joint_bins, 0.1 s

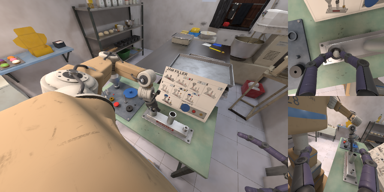R joints 78 32 -88 73 -52 70 110, 348 -71 1096, -50 85 -14, 84 52 16, 126, tips 0 -74 146, 0 74 147. L joints 66 59 -86 124 -75 -40 -109, 356 345 889, 35 7 -93, 19 -98 0, 19, tips 0 19 146, 0 -17 146. Torso joints 568. Base. Head 54 47. Camera 66 65 1438, 41 55 -73, 80 -59 0

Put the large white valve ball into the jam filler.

128 128 128 128 128 128 128 255 128 128 128 128 128 128 128 128 128 128 128 128 128 57 128 128 128 128 128 128 128 128 128 128 128 128
